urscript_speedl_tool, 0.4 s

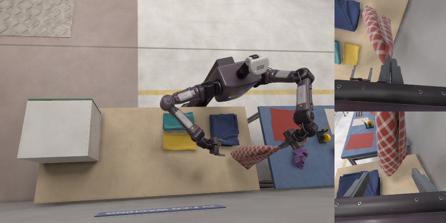R 554 1422 237, 86 51 -8, -9 0 -100, 89. L 828 1174 213, -17 95 -28, 26 -23 -94, 2. Base. Camera 2686, 10 94 33, 99 -10 0

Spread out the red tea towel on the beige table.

speedl(in_tool([-0.015, 0.011, 0.013, 0.04, 0.02, -0.02]), a=5) # right
rq_move(49) # right
speedl(in_tool([0.000, -0.004, 0.002, 0.11, -0.06, 0.50]), a=5) # left
rq_move(255) # left
set_base([0.000, 0.000, 0.000])
